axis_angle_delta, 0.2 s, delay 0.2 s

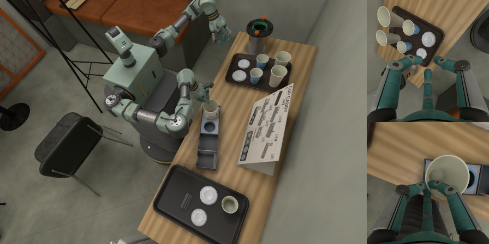R 409 93 127, 41 14 -90, -6 -98 -18, 0, tips 0 -8 146, 7 4 147, -7 3 146. L 382 416 292, 41 0 -91, -45 -87 -20, 27, tips 0 22 147, 19 -11 146, -19 -11 146. Base. Camera 706 -468 1130, -32 33 -89, 88 45 -15

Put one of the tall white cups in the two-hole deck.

right position: 0.0 0.0 0.0; gripper: 1.7; thumb: 0.0 -1.1 0.0; index: 1.1 0.7 -0.1; middle: -0.9 0.6 0.0
left position: 0.0 0.0 0.0; gripper: 2.8; thumb: 0.0 0.0 0.0; index: 0.0 0.0 0.0; middle: 0.0 0.0 0.0
base: 0.0 0.0 0.0
